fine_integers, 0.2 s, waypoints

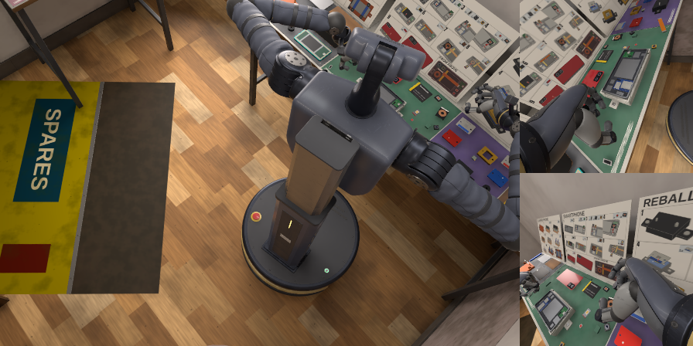R 486 -219 958, -8 79 -61, 99 11 0, 26, tips 16 18 106, 16 76 108, 6 44 75, -10 40 66, -21 39 59. L 420 164 849, -13 -7 -99, -63 78 3, 15, tips 17 -26 106, 17 -68 108, 6 -44 74, -10 -40 66, -21 -39 60. Base. Camera -596 -141 2164, 33 22 -92, 62 -79 4
48594,-21886,95816,-15699,-17489,-7716,2648,1640,1835,10644,1619,7568,10770,570,4398,7455,-1010,3978,6623,-2106,3938,5917,41955,16429,84855,10036,-28241,271,1481,1675,-2582,10647,1712,-6768,10822,629,-4357,7397,-959,-3999,6580,-2147,-3950,5961,0,0,0

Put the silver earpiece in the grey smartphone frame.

48564,-21875,95824,-15707,-17490,-7713,2657,1644,1834,10638,1615,7572,10775,568,4397,7445,-1020,3985,6590,-2075,3938,5920,41848,21428,84855,16739,-25112,904,1508,1649,-2532,10656,1715,-6744,10813,626,-4315,7372,-961,-3991,6573,-2095,-3929,5883,-1,1,-6
